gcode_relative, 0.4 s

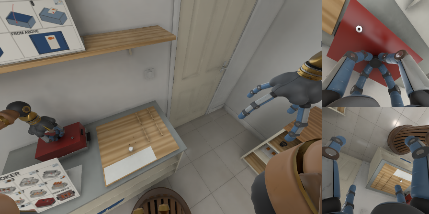R 355 -479 529, 0 0 -100, 0 100 0, 195, tips 0 -110 179, 109 0 179, 0 109 179, -109 0 179. L 584 655 169, 0 0 -100, -98 -20 0, 29, tips 0 25 178, 24 0 179, 0 -24 178, -25 1 178. Base. Camera 112 -9 905, 66 -8 -75, -12 -99 0

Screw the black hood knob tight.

T2 G91 G1 X0.0 Y-0.1 Z-0.1 A-0.1 B0.0 C-41.2 S14.5
T2 M100 (ring) -0.2 -1.0 -0.6
